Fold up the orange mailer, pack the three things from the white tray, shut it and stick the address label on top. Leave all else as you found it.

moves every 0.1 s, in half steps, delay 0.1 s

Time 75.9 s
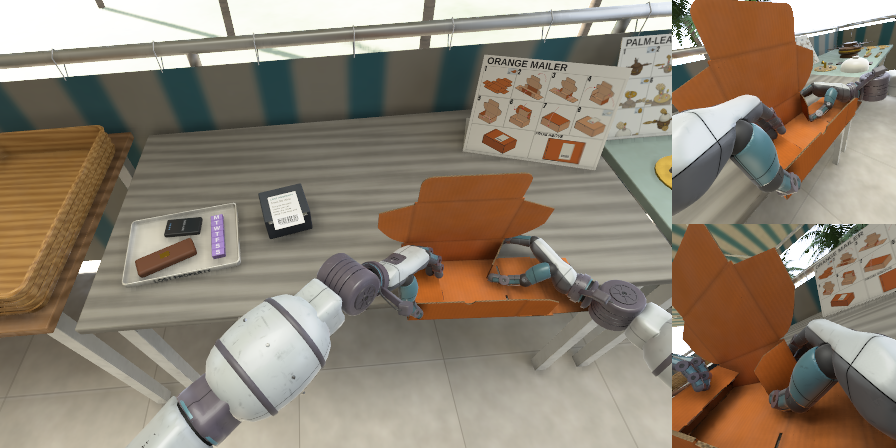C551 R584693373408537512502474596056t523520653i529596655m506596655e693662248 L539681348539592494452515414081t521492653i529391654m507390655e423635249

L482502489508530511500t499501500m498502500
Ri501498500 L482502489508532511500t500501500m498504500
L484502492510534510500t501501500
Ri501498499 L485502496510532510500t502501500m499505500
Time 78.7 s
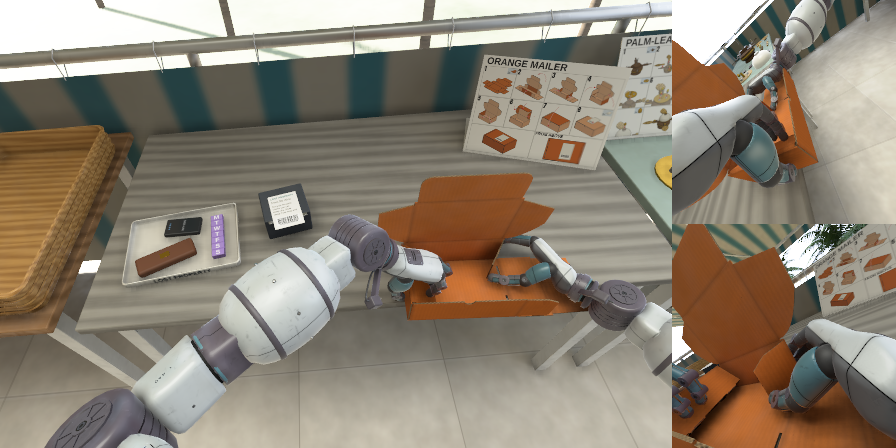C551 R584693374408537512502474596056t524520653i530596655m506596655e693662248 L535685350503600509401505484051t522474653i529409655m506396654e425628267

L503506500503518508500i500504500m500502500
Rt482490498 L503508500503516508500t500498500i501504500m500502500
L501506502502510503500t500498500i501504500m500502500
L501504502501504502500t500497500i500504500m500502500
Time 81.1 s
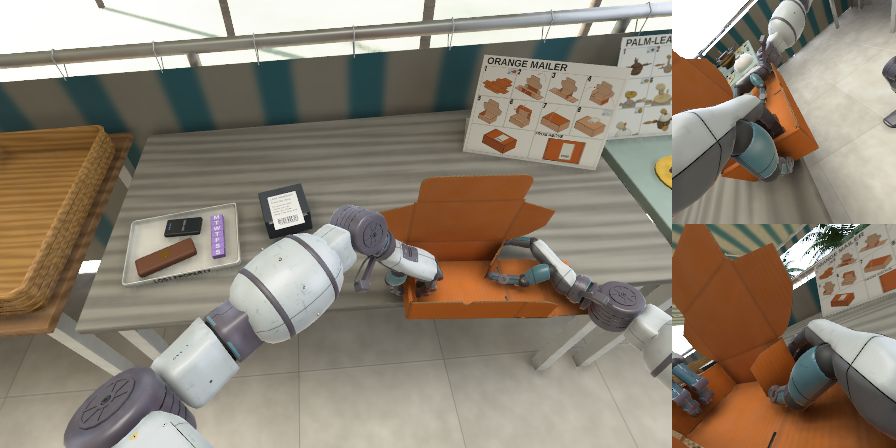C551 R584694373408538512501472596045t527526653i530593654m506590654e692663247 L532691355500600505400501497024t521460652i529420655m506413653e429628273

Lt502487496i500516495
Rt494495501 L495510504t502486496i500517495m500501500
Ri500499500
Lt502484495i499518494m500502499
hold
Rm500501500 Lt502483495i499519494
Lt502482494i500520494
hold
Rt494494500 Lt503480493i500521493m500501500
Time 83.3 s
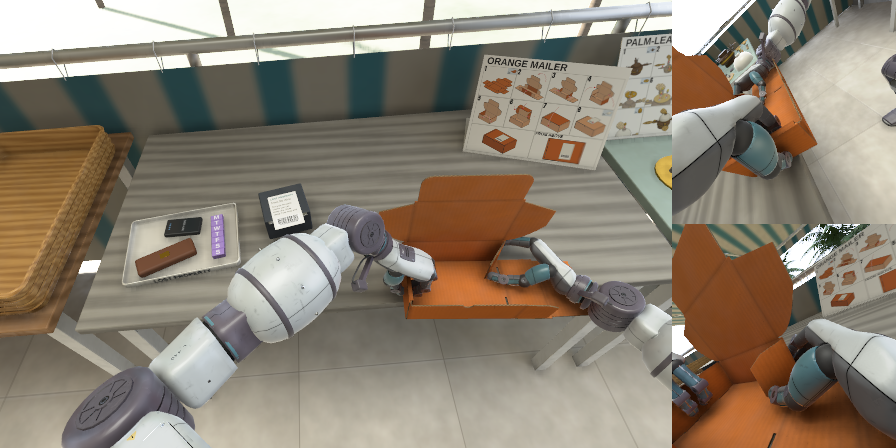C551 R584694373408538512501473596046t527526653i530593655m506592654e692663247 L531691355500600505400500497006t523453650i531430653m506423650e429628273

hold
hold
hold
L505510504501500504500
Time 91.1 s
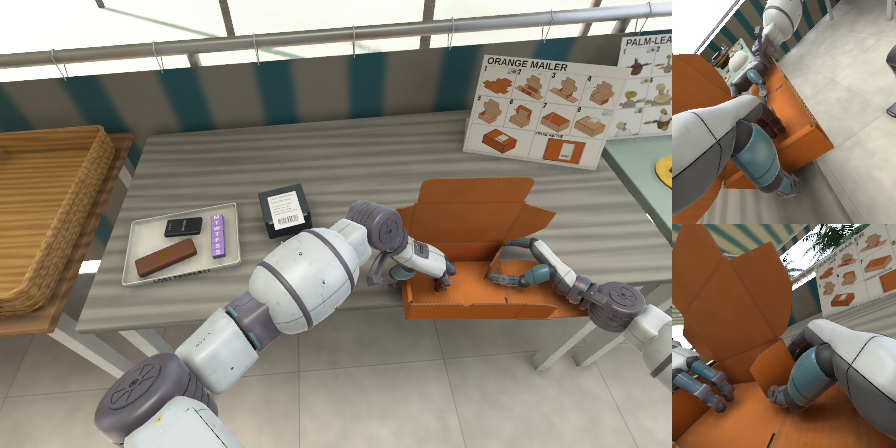C551 R584694373408538512501472596045t528526653i530592655m506590654e691663247 L538694360498599510400497501086t521495653i529390654m506388654e435631279

R500498503502502499500
R499484506502504499500
R512476509502506499500 Li501497500
R533480508t497500500i500497500m500498500
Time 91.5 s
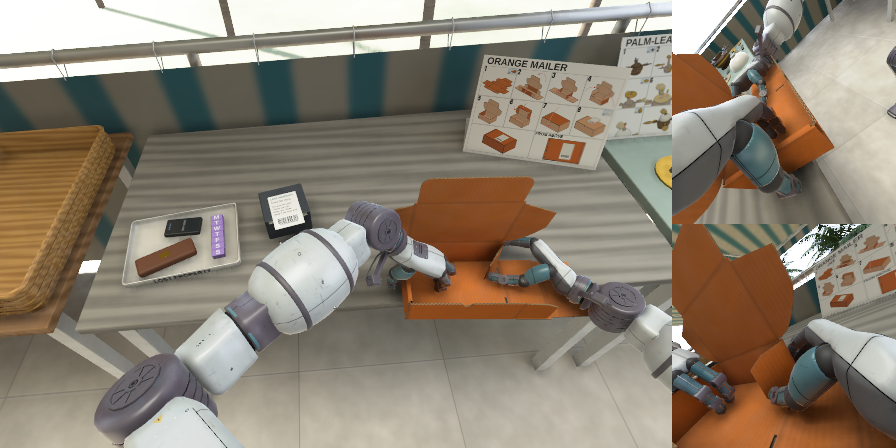C551 R584692374409538514503472596048t523523653i530591655m506590654e694661248 L538694360498599510400498501086t521495653i530389654m506388654e434631278

R550492503t499501500i500502500m500503500e518490481
R556498501502500499500t500497500i500506500m500506500e512496473 Li500497501
R552496499508500497500t500498500i500504500m500505500e506502468
R541492494516500491500t500495500i500505500m500505500e497508462
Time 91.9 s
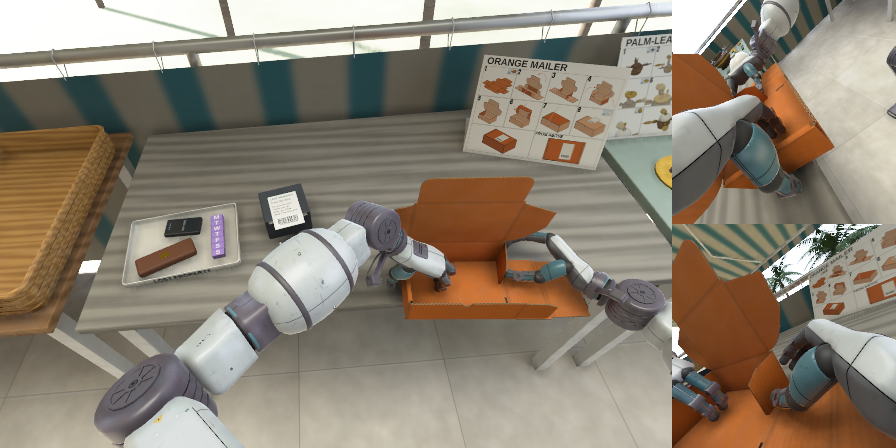C551 R595690374409539516504471596052t521522653i530594655m506594654e697660243 L537694360498599510400498501086t521495653i530390655m506388654e434631278

R527490490522500486500t500494500i500506500m500506500e490514460
R519486488527500482500t500495500i500505500e482518459 Li501496500
R514486485528500481500
R514486485530500480500
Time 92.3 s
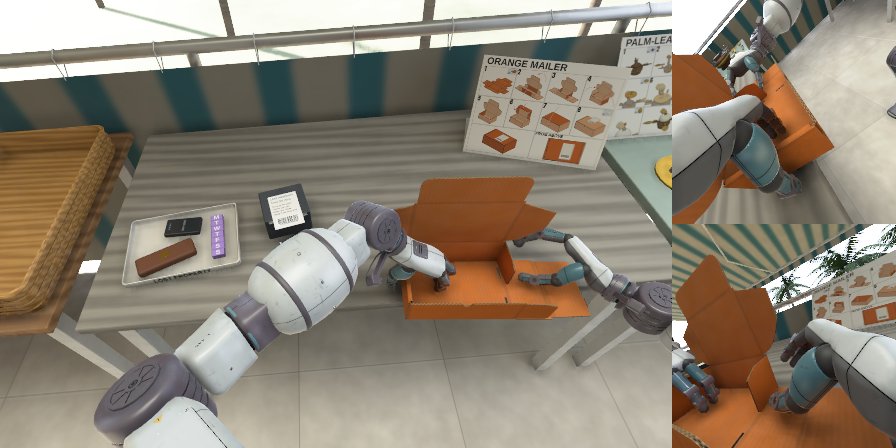C551 R601687372414546524500454589064t521516653i530600655m506600654e694663234 L537694360498599510400498501086t521495653i530389655m506388654e434631278

R514488482530500480500 Li501496499
R514488482528500481500 Li501495499
R511488482530500483500
R512490483530500483500
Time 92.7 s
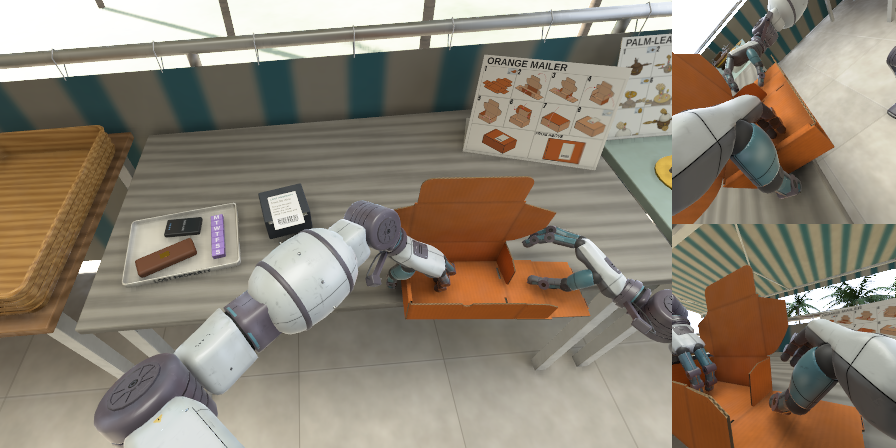C551 R604684368422552535491436576064t521516653i530600655m506601654e686668224 L537694360498599510400498501087t521495653i530389654m506388654e434631278

R511492482528500481500e464518462
R511490482530500480500e468514464
R513492480530500480500e462518463
R512494479528500481500
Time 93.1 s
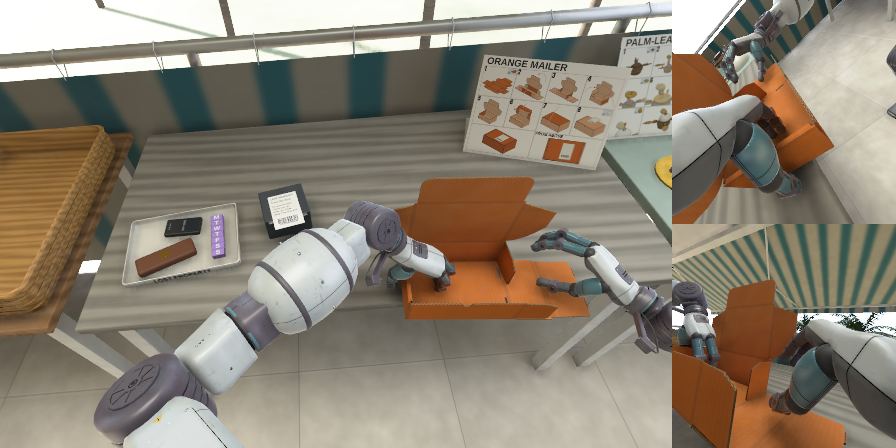C551 R607681364430553548481422559064t521516653i530600655m506601654e678672215 L537694360498599510400498501087t521495653i530389654m506388654e434631278

R510494480527498482500
R509494478526496481500 Li500495501
R506496475521490482500
R504496472515486484500
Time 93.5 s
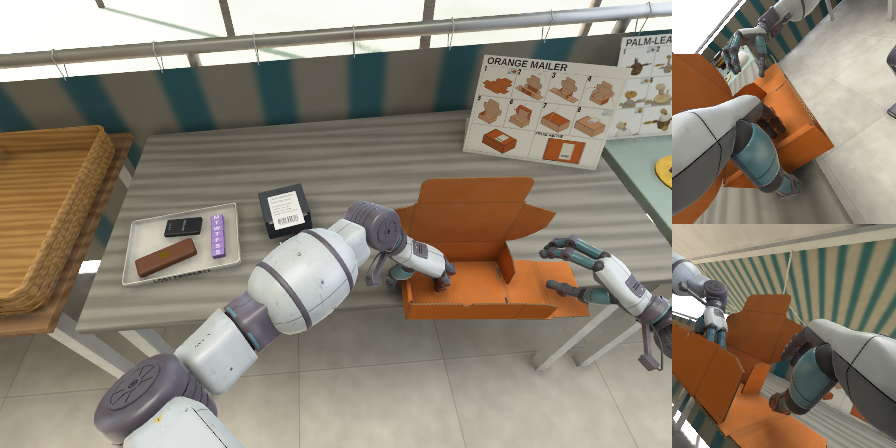C551 R609680359437552557468415542064t521516653i530600655m506601654e673674209 L537694360498599510400498501087t521495653i530389655m506388654e434631278

R502496469509480486500
R501496464504474485500
R498496461498470484500e576462521 Li501495499
R496496461495468484500e580456527
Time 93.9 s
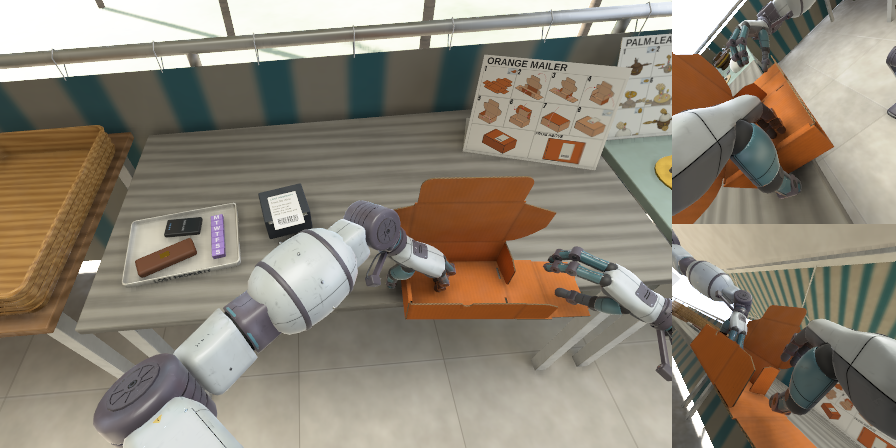C551 R609678351435556551452418530064t521516653i530600655m506601654e683669210 L537694360498599510400498501086t521495653i530389655m506388654e434631278

R493496460494466485500e571458532
R488498461495466484500e562460536
R478500464497468482500e558464541
R468498467498470481500e550468547
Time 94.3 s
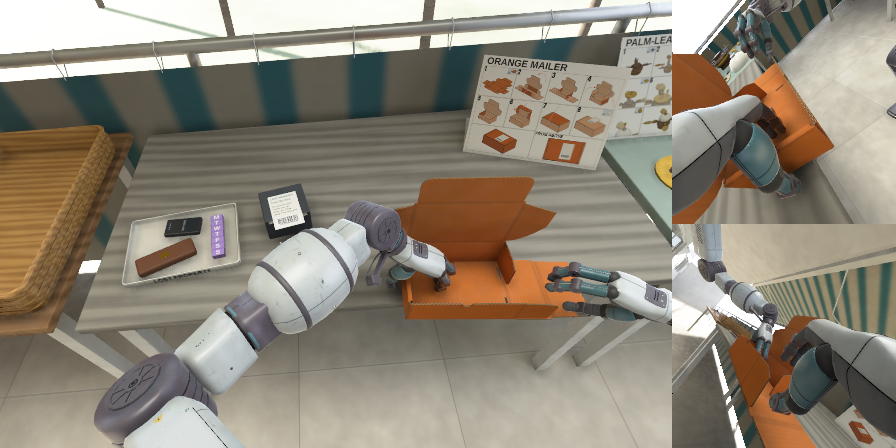C551 R607678341433566533436425518064t521516653i530600655m506601654e697660217 L537694360498599510400498501087t521495653i530389655m506388654e434631279

R459500468499470478500 Li501494499
R454500472500472477500
R462502479501478482500
Li501495500
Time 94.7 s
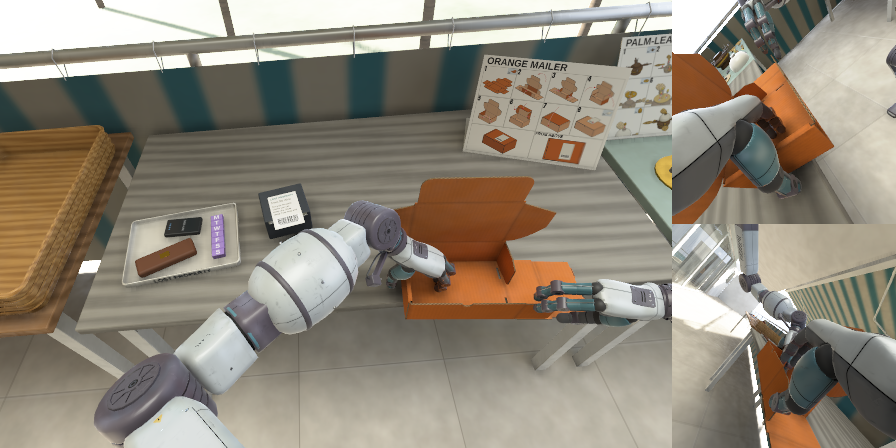C551 R598679333439576520422437503064t521516653i530600655m506601654e704655228 L537694360498599510400498501087t521495653i530388654m506388654e434631279

R497500500
Li500495501
hold
R500502503
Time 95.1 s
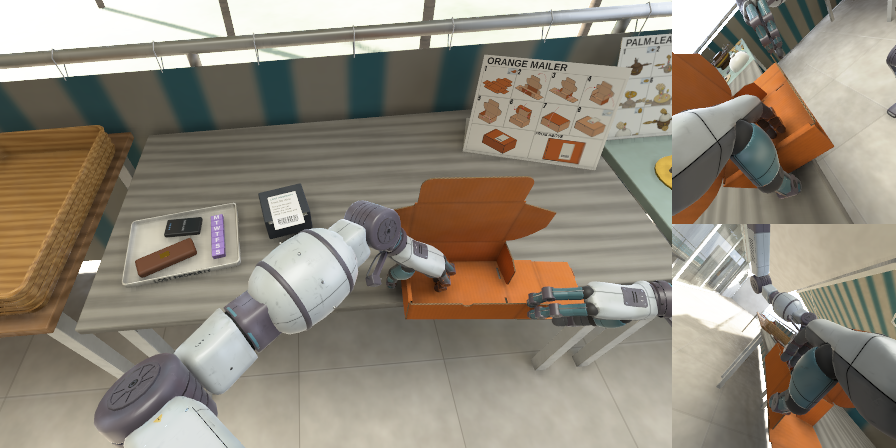C551 R597678332440577519421438501064t521516653i530600655m506601654e704655228 L537694360498599510400498501087t521495653i530389655m506388654e434631278

hold
R498502504
hold
hold
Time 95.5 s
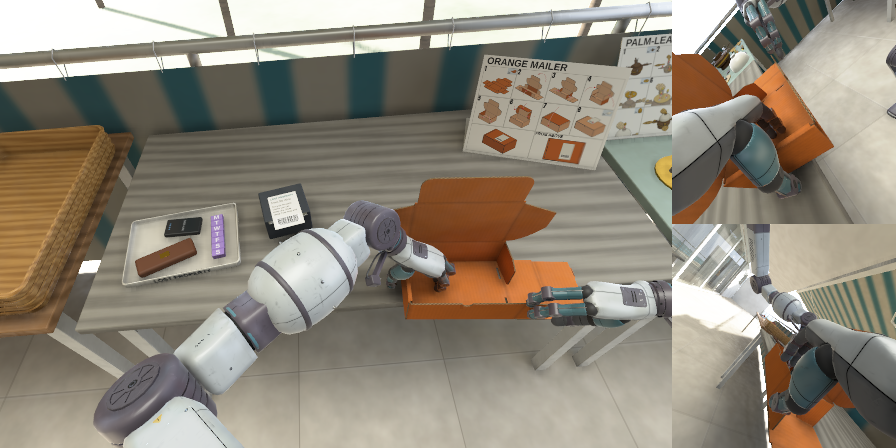C551 R597679332440577519421438501064t521516653i530600655m506601654e704655229 L537694360498599510400498501087t521495653i530389655m506388654e434631278

hold
R484500515 Li501494499
R471498532497498500500
R476496551494496499500
R484498562493496500500
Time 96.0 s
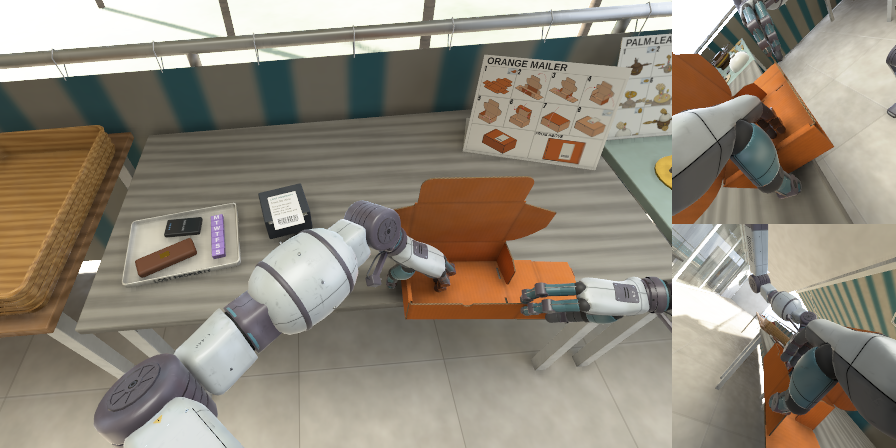C551 R593678336439578517421438501065t521516653i530600655m506601654e701657236 L537694360498599510400498501087t521495653i530388655m506388654e434631279

R474498562491494502500
R459498556490494500500
R447498540492494499500
R440500523492492499500
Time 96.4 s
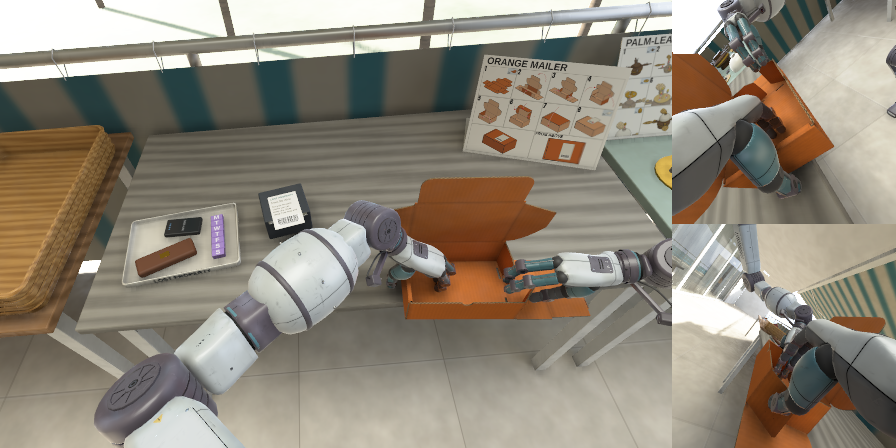C551 R586677348439579509421438502066t522514653i530600655m506601654e693661252 L537694360498599510400497501087t521495653i530388654m506388654e434631279

R437502502490490500500t498502500
R439502488488492501500
R454502479490494500500
R472502479493494500500t500503500
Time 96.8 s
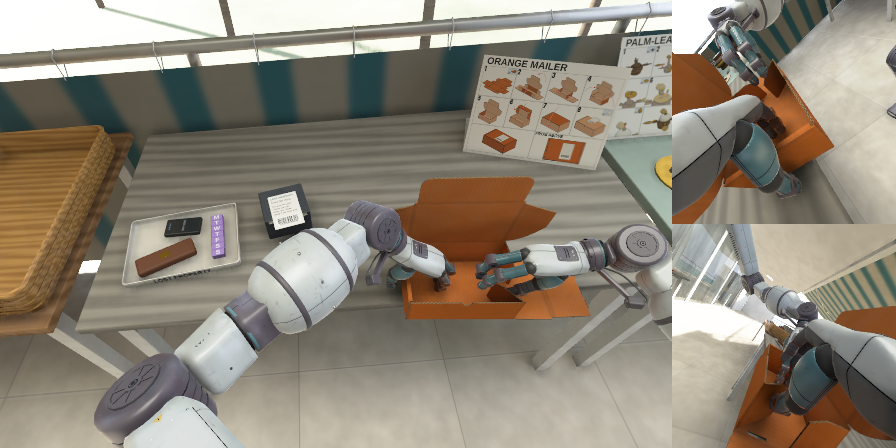C551 R573678347439579499421439501066t520514653i530600655m506601654e687663259 L537694360498599510400498501087t521495653i530388654m506388654e434631279

R487502490
R496502498
Rt502502500
hold
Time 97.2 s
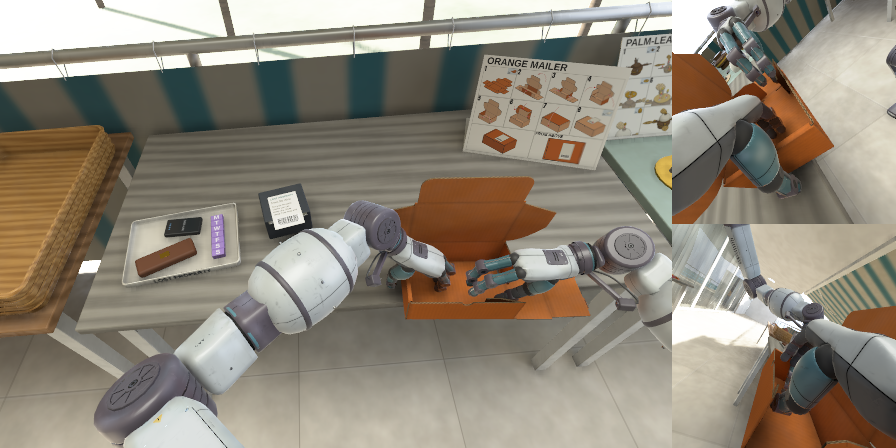C551 R570678345439579496421439501064t520516653i530600655m506601654e686664260 L537694360498599510400498501087t521495653i530388654m506388654e434631278

hold
hold
R501502502
R503502500t502501500
hold
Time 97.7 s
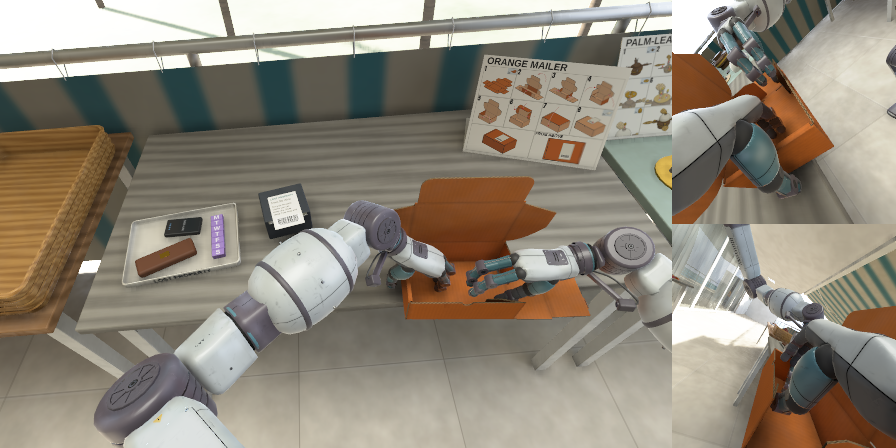C551 R571678345439579496421439501064t521516653i530600655m506601654e686664259 L537694360498599510400498501087t521495653i530388654m506388654e434631278

hold
Li500495500
Rt502500500
R506500505500502500500
R533500520506506501500t502499500e518488491
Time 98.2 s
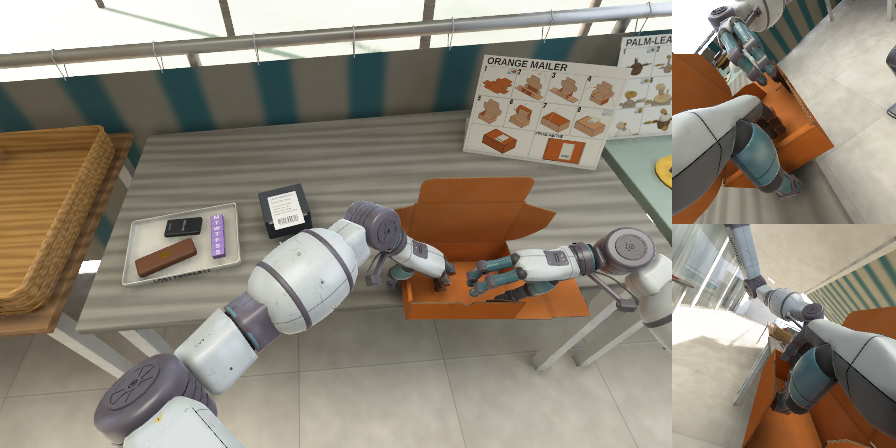C551 R571678345439579496421439501063t522517653i530600655m506601654e687663259 L537694360498599510400498501087t521495653i530388655m506388654e434631278

R561500532513510500500 Li501495500
R582500516514512499500
R587504490513512500500t499498500i500502500m500501500
R592502473509508506500t498495500i500505500m500505500
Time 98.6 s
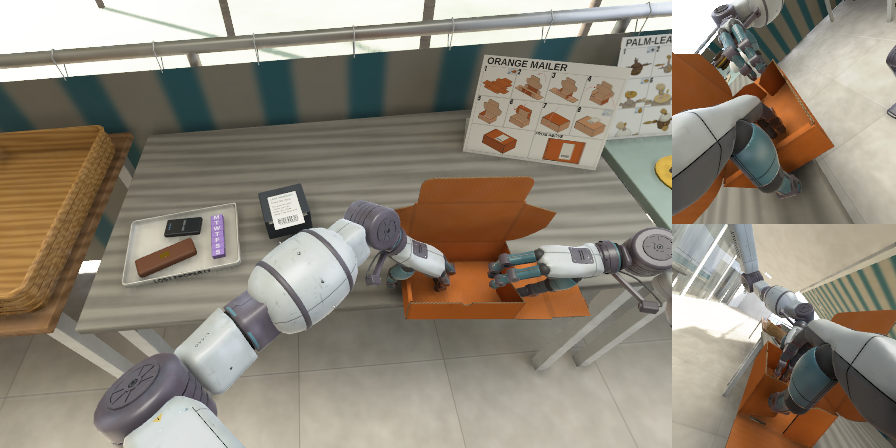C551 R587677348439578509421438502065t523516653i530601655m506601654e695659250 L537694360498599510400498501087t521495653i530389655m506388654e434631278

R597504462504504509500t499491500i500508500m500508500
R598512461501506512500t499491500i500508500m500508500
R596522461500512513500
R592538459501520514500t500498500e507494390
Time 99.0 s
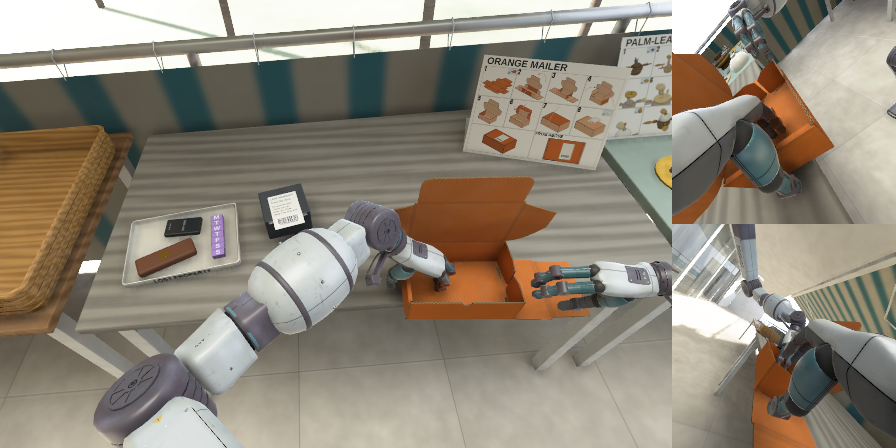C551 R608679340433573515427432505083t521506653i530610655m506610654e702656230 L537694360498599510400498501087t521495653i530389655m506388654e434631278

R586548458501528514500
R580552460499532516500
R574550462498532517500
R558546467493528518500
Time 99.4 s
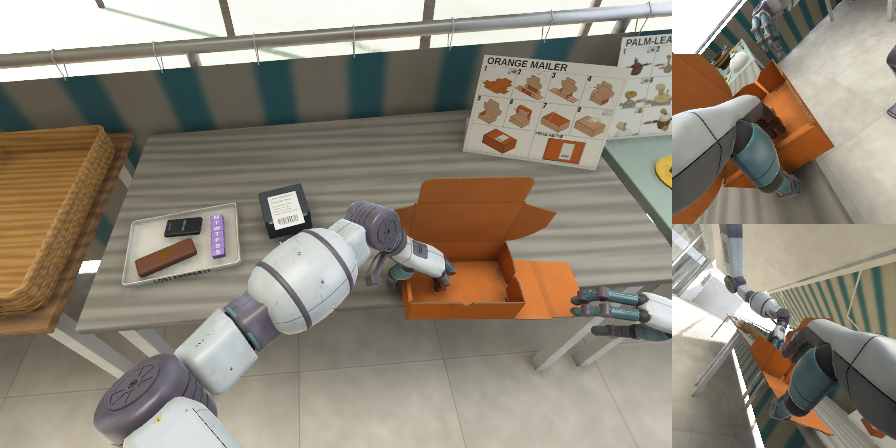C551 R626688331430564531438424520084t521506653i530610655m506610654e697658205 L537694360498599510400498501087t521495653i530389655m506388654e434631278

R541540472490524520500
R522532479484520522500e464512449
R507526482480518523500e471508462
R498520487478514524500
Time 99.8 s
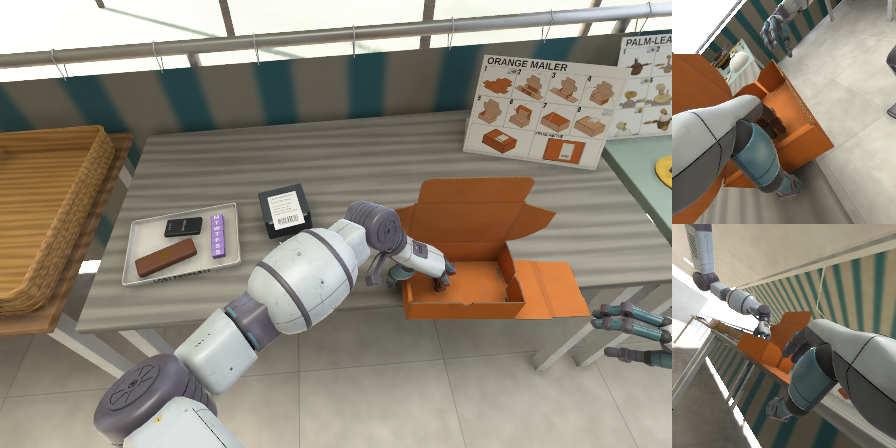C551 R631695326425556536456418537084t521506653i530610655m506610654e688660193 L537694360498599510400498501087t521495653i530388655m506388654e434631278

R493518488476514525500
R490518487475512526500
R489514488475512526500
R490512490475514526500
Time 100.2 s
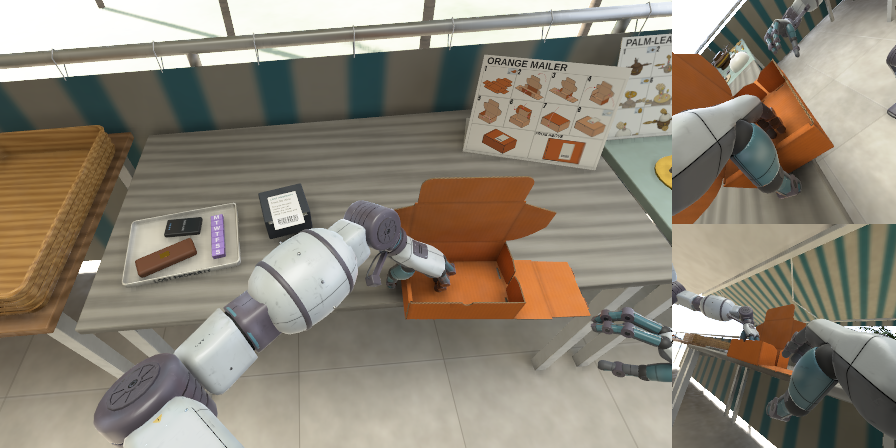C551 R629697323418547533476420555084t521506653i530610655m506610654e682662187 L537694360498599510400498501087t521495653i530388655m506388654e434631278

R489512488478514527500e473502470
R489512488478512527500e477502472
R490510490476512525500e471504472
R492510489476512525500e449510466
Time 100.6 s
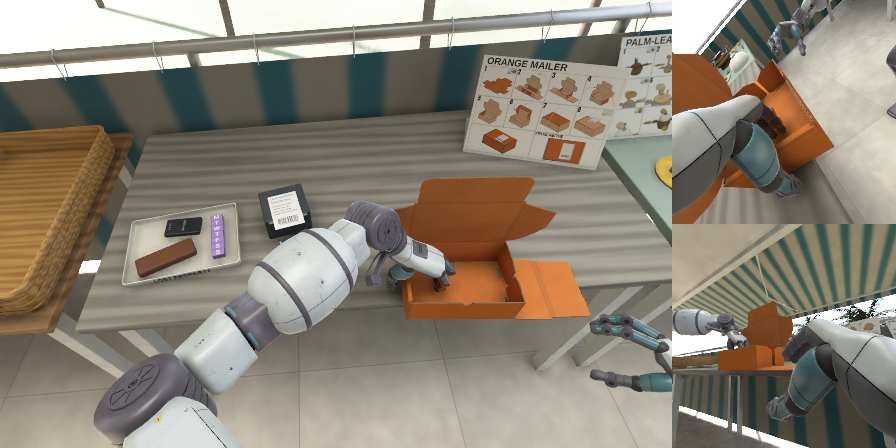C551 R627699320413536534498429570084t521506653i530610655m506610654e676663181 L537694360498599510400498501087t521495653i530389655m506388654e434631278

R491508492476514525500e443512468
R492512493478512524500
R495520496480510520500
R500538503486508515500e467514500
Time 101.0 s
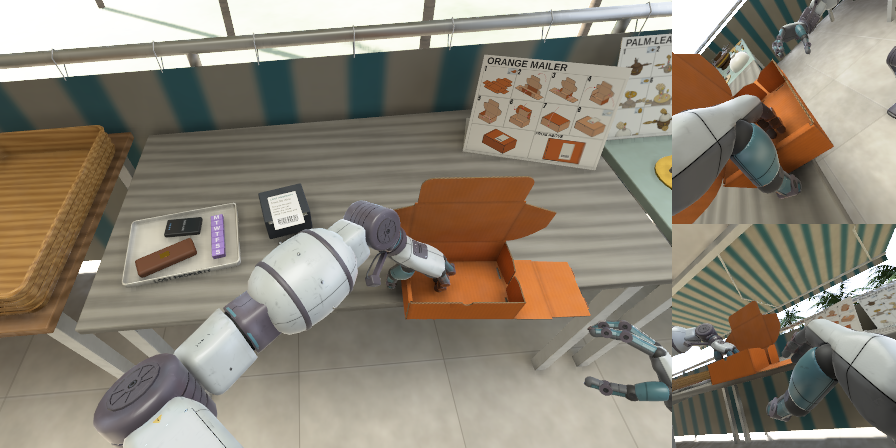C551 R625701319411526536516443580084t521506653i530610655m506610654e667665176 L537694360498599510400498501087t521495653i530388655m506388654e434631278

R506554511493504508500e449528516
R505556524497502502500e458532531
R503546538
R502528549
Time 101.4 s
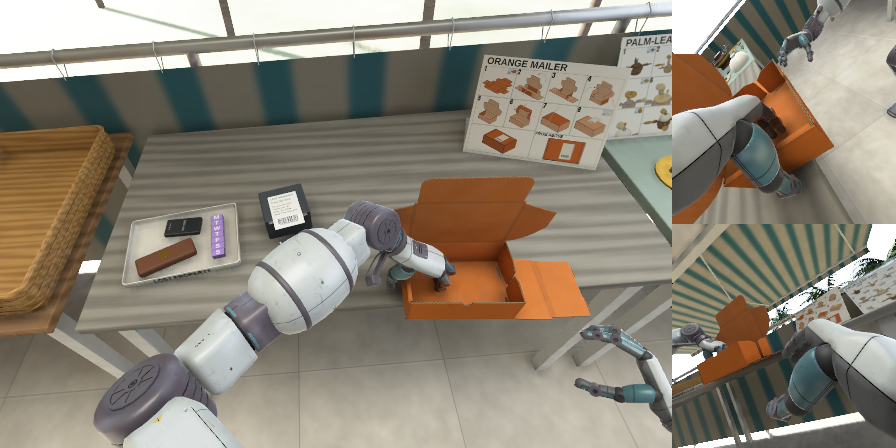C551 R626712323410524537520446582084t521506653i530610655m506610654e659671182 L537694360498599510400498501087t521495653i530388655m506388654e434631278

R499512556
R498504537
R500502513
hold
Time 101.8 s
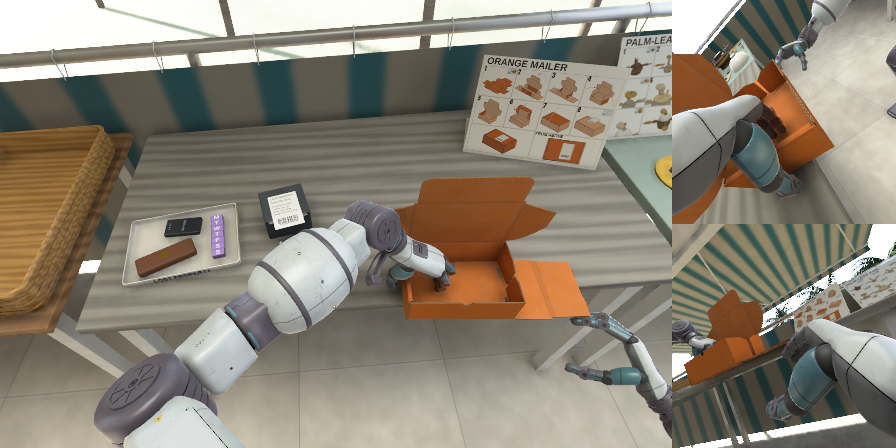C551 R626713331410524537519446582084t521506653i530610655m506610654e659674189 L537694360498599510400498501087t521495653i530388655m506388654e434631278

Li500495499
R501498504
R501478514502496499500
R500456523504494495500t500502500m500498500e537490512
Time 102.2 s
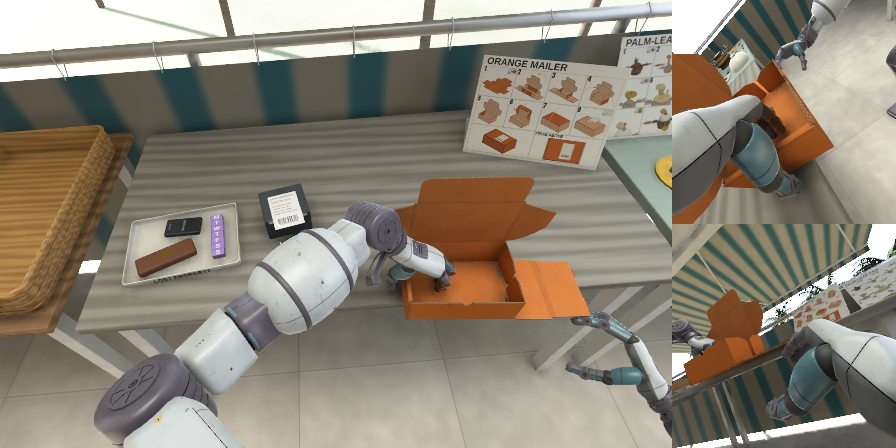C551 R626711331410524537518445582084t521506653i530610655m506610654e660673189 L537694360498599510400498501087t521495653i530388654m506388654e434631278

R501440522506492491500t500505500i500496500m500495500
R499434516508488487500i500493500m500495500 Li501496500
R495430514511486484500t500504500i500491500m500495500
R490430517512486483500t500504500i500496500m500495500 Li501496501
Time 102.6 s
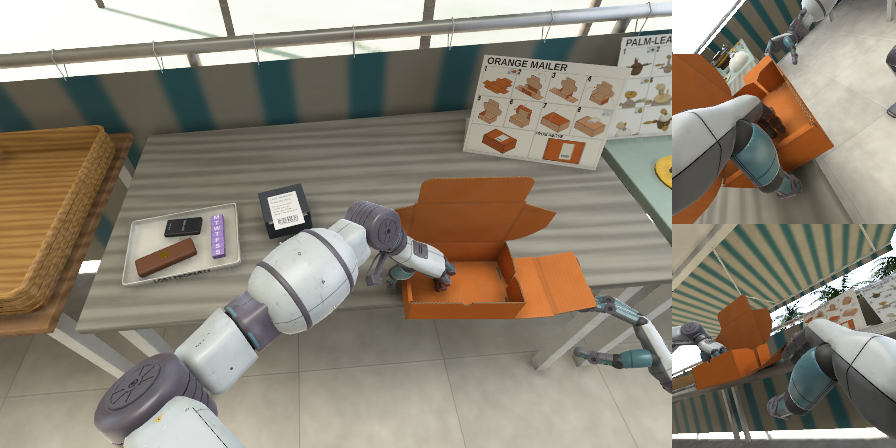C551 R625697335410531531506439579073t522510653i530603655m506605655e671670192 L537694360498599510400498501087t521495653i530388654m506388654e434631278

R486436518514484482500t500504500i500498500m500496500e555482526
R479440516516482481500t500504500e558480534
R474444515516480478500t500504500i500496500m500498500e556480538
R468448514518480477500t500511499i500492499m500496499e554480545
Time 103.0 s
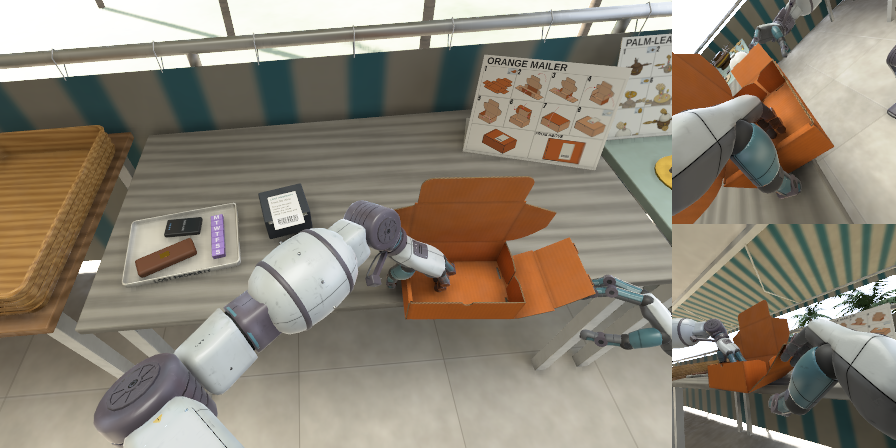C551 R621684337412542523486431572065t522515653i530599655m506601655e684665199 L537694360498599510400498501087t521495653i530389655m506388654e434631278

R464454515518480477500t499500500i500501500m500499500
R459460516518480477500t500497500i500505500m500501500
R458464514516478475500i500507500
R456468515516478475500i501505500
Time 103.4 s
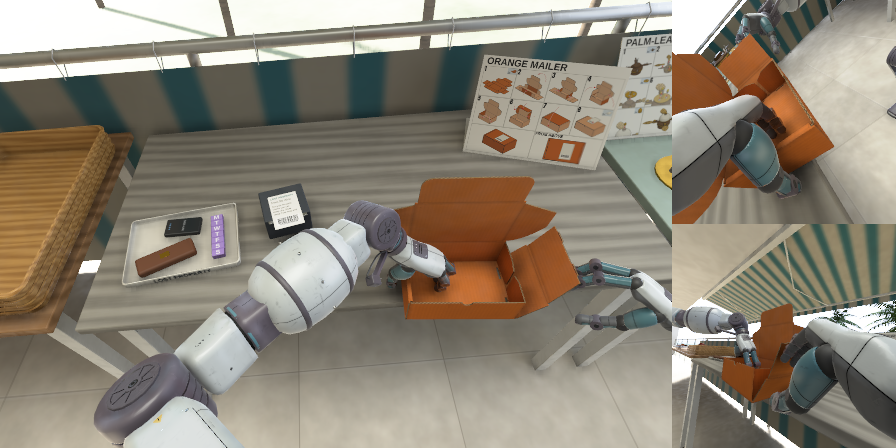C551 R612675340418555517463428558063t521516653i529599655m506600654e694661210 L537694360498599510400498501087t521495653i530389655m506388654e434631278

R456474515516480478500i501504500
R451478514516480478500 Li500494499
R444484515516478475500i502509500
R440488517517478472500i502511500e530478583 Li500490499
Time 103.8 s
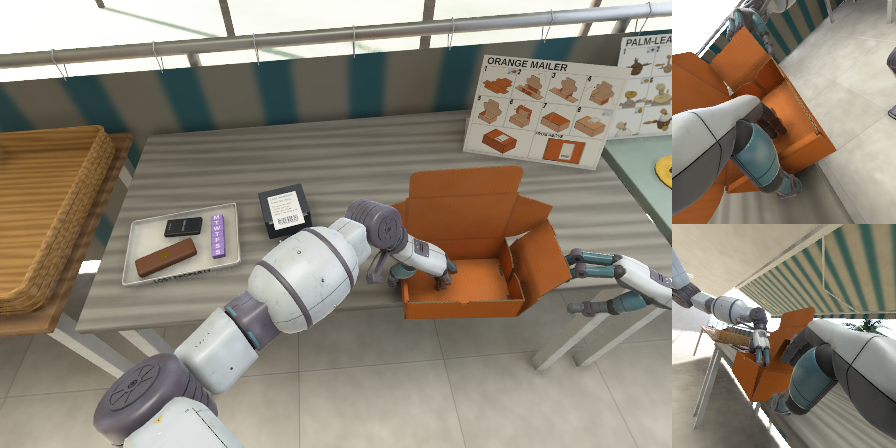C551 R605670342426566513443429542062t522515653i529596654m506599654e700658224 L538692360499599510400499501085t521495653i530392654m506388654e434630278

R440494517517478472500e525478584
R446494521517478472500i502512500 Li500490500
R452498519518478474500i501510501
R450506517516480475500
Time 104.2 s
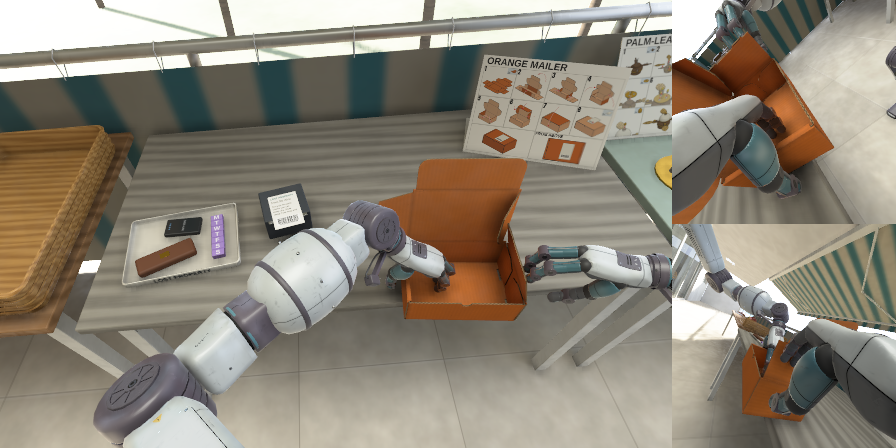C551 R594670346439578512425438522064t522515653i531598654m506600654e704654242 L537694360498599510400498501087t521495653i530389655m506388654e434631278

R453512518516480475500i500511501
R460520520516480475500
R468532521513484480500i500503500
R476540518509488486500i499500500
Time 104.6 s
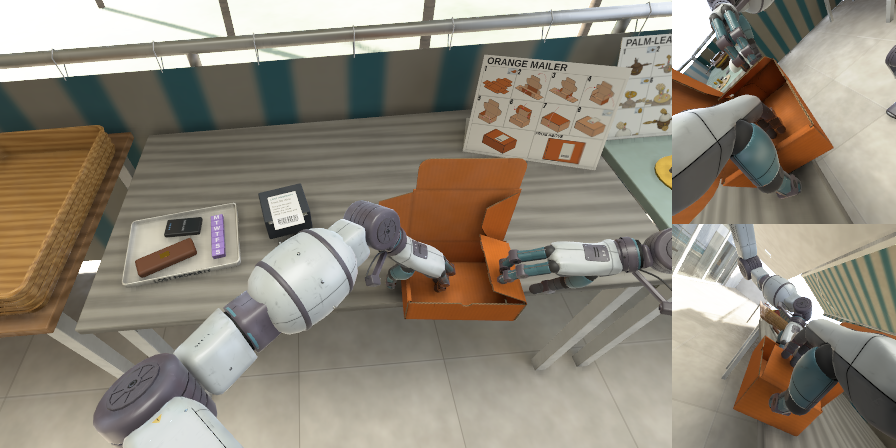C551 R586674349451586514413450504069t522515653i531609655m506600654e701654255 L537694360498599510400498501087t521495653i530388655m506388654e434631278

R488530511i499497500
R496512505i499494500
Ri500493500 Li500493499
hold
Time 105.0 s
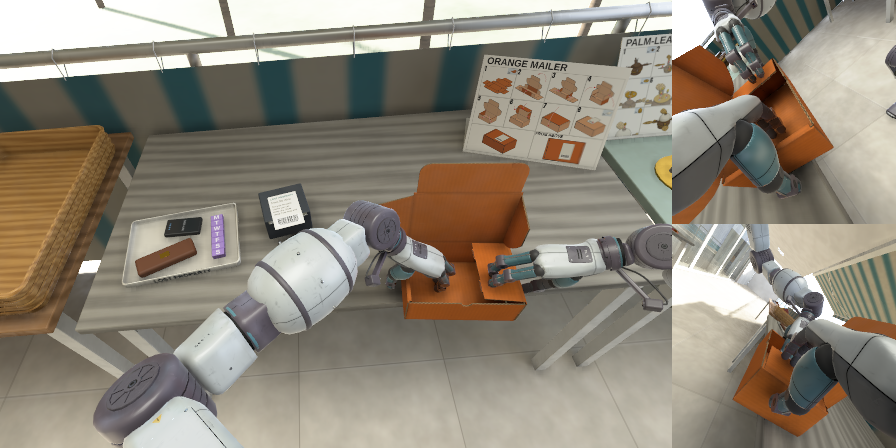C551 R584678350453587514412453500067t522515653i530604655m506601654e699655258 L537694360498599510400498501087t521495653i530388655m506388654e434631278

hold
Ri500497499
Ri500497499
Ri500497499
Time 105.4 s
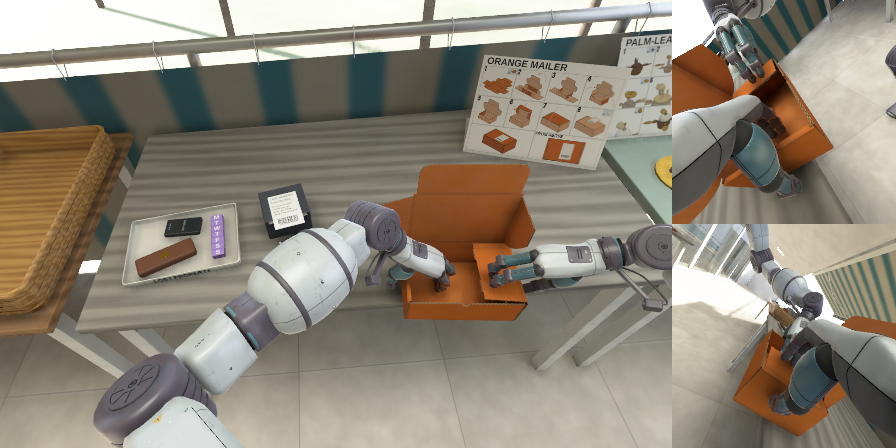C551 R584678350453587514412453500065t522515653i530601654m506600654e699655258 L537694360498599510400498501087t521495653i530388655m506388654e434631278

Ri500497500
hold
hold
hold
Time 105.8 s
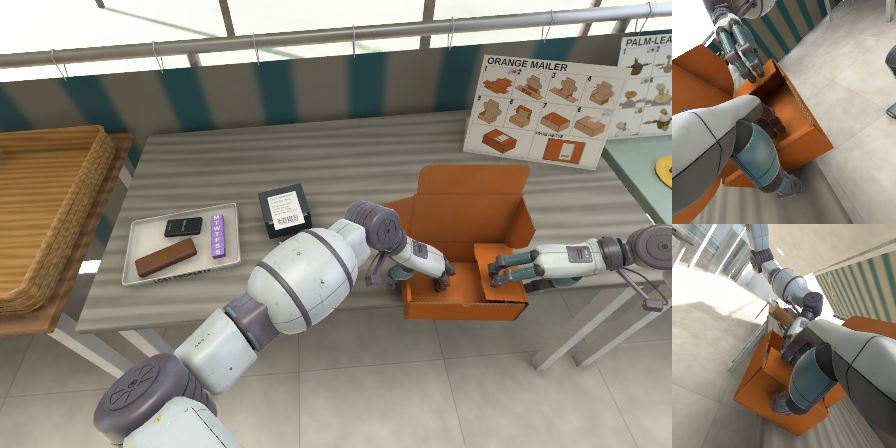C551 R584678350453587514412453500065t522515653i530600654m506600654e699655257 L537694360498599510400498501087t521495653i530388655m506388654e434631278

hold
R498504501499500496500t500504500i500496500m500496500
R497506500500500490500t500505500i500495500m500495500
R497506500500500490500t500505500m500495500
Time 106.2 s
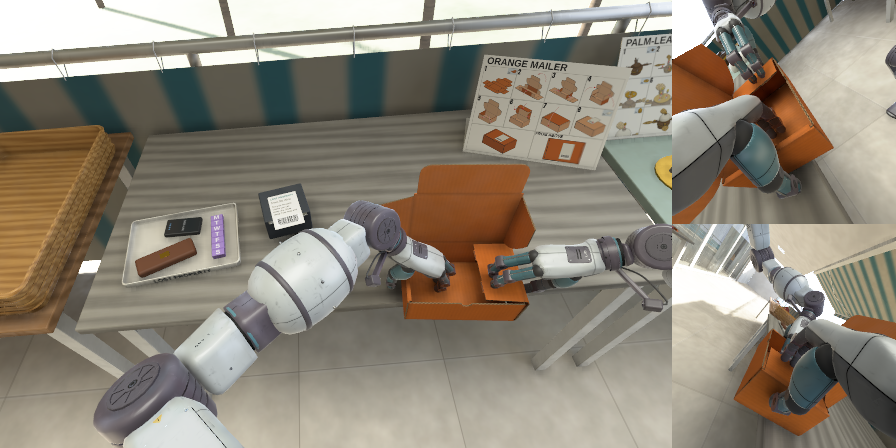C551 R584678350456589514410456501060t522518653i530598654m506597654e699654259 L537694360498599510400498501087t521495653i530388654m506388654e434631278

R497508500500500487500t500499500i500495500m500495500
R494510499499500478500m500496500
R492512503500500470500t500501500i500500501m500501500
R495514506499500466500t500507500i500498500m500501500
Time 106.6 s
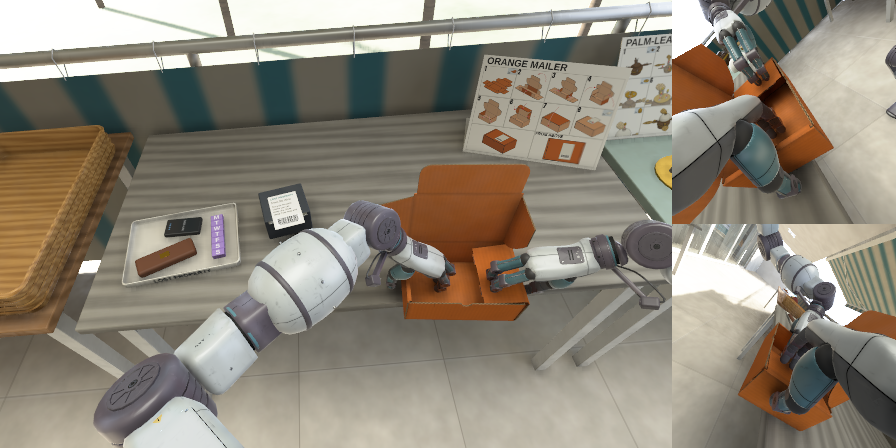C551 R583680350470594514405470501056t521518653i530595655m506593654e700651264 L537694360498599510400498501087t521495653i530388654m506388654e434631278

R496516508500500463500m499500500
R497522510500500463500m500499500
R500524510499500466500t500504500i500496500m500496500
R500516507499500478500t500504500i500496500
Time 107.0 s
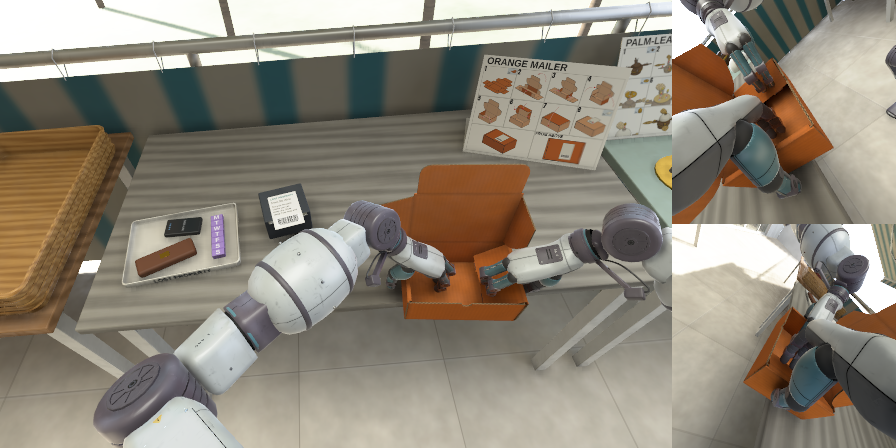C551 R584684351496599514400496501048t522525653i530593654m506593654e696649275 L537694360498599510400498501087t521495653i530388654m506388654e434631278

Rt500504500i500496500m500497500
Rt500504499i500495499m500497499
Rt500504499m500496499
R504504505i500495499m500497500 Li501494500
